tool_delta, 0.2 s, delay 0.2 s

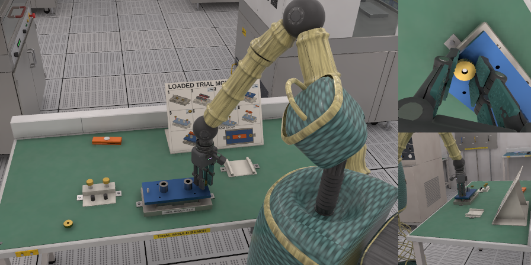R 46 1038 1225, 0 100 0, -76 0 -65, 27. Base. Camera 1122, 2 56 83, 100 -3 0

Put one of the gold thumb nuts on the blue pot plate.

R500500504500500538474 B500500500
